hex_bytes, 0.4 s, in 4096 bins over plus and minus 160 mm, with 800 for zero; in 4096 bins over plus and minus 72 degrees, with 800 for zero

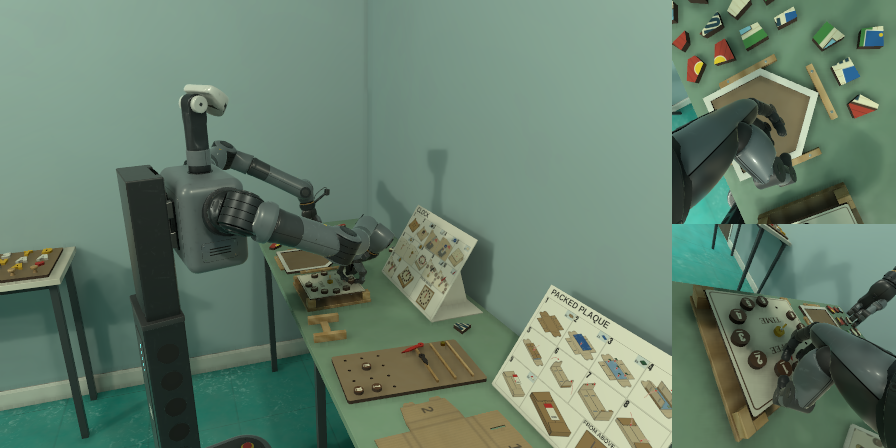R 43 780 1660, -3 100 2, -79 -4 61, 10, tips 17 28 107, 26 64 108, 6 45 64, -13 42 57. L -73 722 1950, 41 71 -58, 27 -70 -66, 14, tips 17 -25 107, 26 -68 109, 6 -44 74, -13 -40 67. Base. Camera 830, -1 32 95, 100 2 0

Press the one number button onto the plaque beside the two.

7FB80581480180180FFFF80C8287FC7F37D77EA8008008007FD8167F7800800800800800800DA7800800800800800800800800800800800800800800800
